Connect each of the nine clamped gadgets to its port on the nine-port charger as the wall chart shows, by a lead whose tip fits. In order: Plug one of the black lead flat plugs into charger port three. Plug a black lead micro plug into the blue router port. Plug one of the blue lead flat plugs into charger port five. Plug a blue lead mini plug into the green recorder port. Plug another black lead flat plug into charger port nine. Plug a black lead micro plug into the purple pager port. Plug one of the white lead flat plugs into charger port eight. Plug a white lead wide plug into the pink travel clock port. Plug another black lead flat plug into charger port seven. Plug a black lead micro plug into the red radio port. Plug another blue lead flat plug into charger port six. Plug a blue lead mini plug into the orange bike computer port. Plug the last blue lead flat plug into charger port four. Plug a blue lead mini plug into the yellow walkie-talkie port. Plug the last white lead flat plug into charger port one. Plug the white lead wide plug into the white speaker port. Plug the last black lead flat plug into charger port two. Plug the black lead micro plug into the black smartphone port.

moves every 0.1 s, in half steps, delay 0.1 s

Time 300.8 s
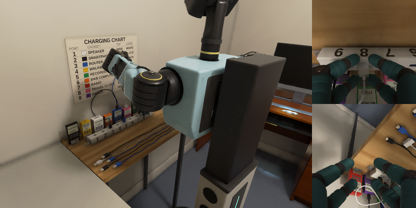C524 R540615528459591505489500401028t519478631i519522631m481518631r481482631e636554503 L489634505470591527433500425016t518516631i519484631m481483631r481516632e465548436

Lr500504499
hold
hold
hold
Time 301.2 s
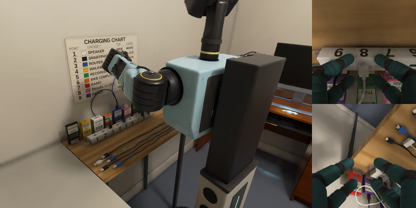C524 R540615528459591505489500401028t519478631i519522631m481518631r481482631e636554503 L489634505470591527433500425029t518523631i519477631m481477631r481522631e465548436

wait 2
R496500493 L504464493t500495500i500505500m500505500r500496500
R491500487 L510428488e495454490
R489498482 L516400482494504500500t500495500i500505500r500496500
R489498482 L519396476485510500500t500498499i500504499m500503499r500497499
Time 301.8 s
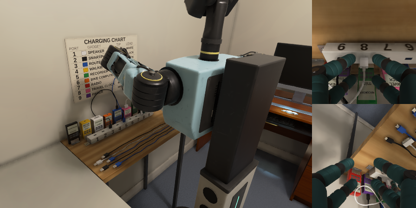C524 R539615527459591505489500401028t519478631i519522631m481518631r481482631e635554503 L490627504470591527433500426021t518519631i519481631m481481631r481520631e464545435

R488498484 L513410462473518499500t500492497i500513496m500512496r500488496
R486498483 L502430449466524496500t500497499i500504499m500504499r500497499
R486498483 L486456433461526497500t500494498i500510497m500510497r500491497
R487498482 L474476424459528497500t500503502i500495502m500495502r500504502
